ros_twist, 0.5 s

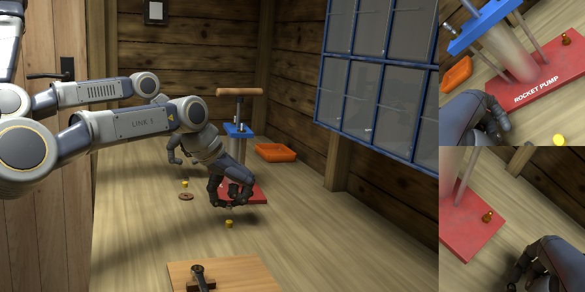R 592 -69 22, -3 3 -100, 99 15 -2, 2, tips 18 33 107, 19 57 108, 6 44 63, -10 41 57, -22 41 52. L 520 162 40, 0 0 -100, -99 -17 0, 13, tips 17 -27 106, 18 -66 108, 6 -43 74, -10 -40 66, -21 -39 60. Base. Camera 429 -817 377, 17 95 -27, 99 -16 5

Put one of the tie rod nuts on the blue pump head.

right_twist: {linear: {x: 0.035, y: 0.063, z: 0.202}, angular: {x: 0.00, y: 0.00, z: 0.34}}
right_gripper: {position: 0.000}
right_thumb: {thumb_x: 0.000, thumb_y: 0.000, thumb_z: 0.000}
right_index: {index_x: 0.000, index_y: 0.000, index_z: 0.000}
right_middle: {middle_x: 0.000, middle_y: 0.000, middle_z: 0.000}
right_ring: {ring_x: 0.000, ring_y: 0.000, ring_z: 0.000}
right_little: {little_x: 0.000, little_y: 0.000, little_z: 0.000}
left_twist: {linear: {x: 0.000, y: 0.000, z: 0.000}, angular: {x: 0.00, y: 0.00, z: 0.00}}
left_gripper: {position: 0.013}
left_thumb: {thumb_x: 0.000, thumb_y: 0.000, thumb_z: 0.000}
left_index: {index_x: 0.000, index_y: 0.000, index_z: 0.000}
left_middle: {middle_x: 0.000, middle_y: 0.000, middle_z: 0.000}
left_ring: {ring_x: 0.000, ring_y: 0.000, ring_z: 0.000}
left_little: {little_x: 0.000, little_y: 0.000, little_z: 0.000}
cmd_vel: {linear: {x: 0.000, y: 0.000}, angular: {z: 0.000}}
